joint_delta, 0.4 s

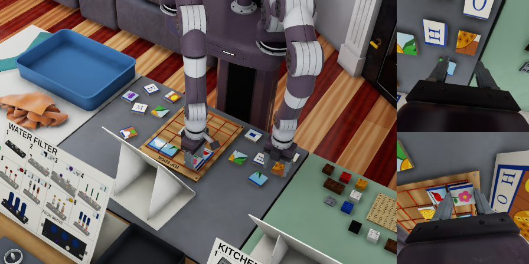R joints -43 62 35 66 0 16 133, 357 84 54, 0 0 -100, 100 0 0, 50. L joints 40 51 50 97 0 -18 -37, 230 330 52, -1 -1 -100, -5 100 -1, 62. Torso joints 807. Base. Camera 1396 747 1389, -61 -38 -70, -55 83 3

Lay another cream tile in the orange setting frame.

R494490507510491491514496 L510496505506492491498500 B473501499
